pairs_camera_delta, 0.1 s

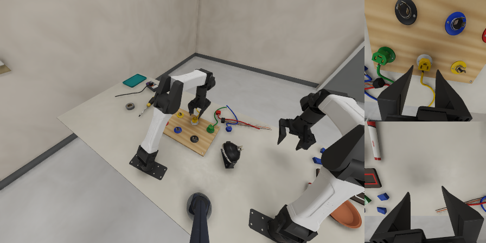R 506 115 595, 1 67 74, -91 -30 28, 75. L 78 -35 772, -2 66 75, -83 -43 36, 54. Camera 642, 0 -65 -76

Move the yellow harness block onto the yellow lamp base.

R: position x=+0 y=+0 z=+0 | L: position x=+2 y=-1 z=+5 rotation rx=+0.5 ry=+0.0 rz=-0.3
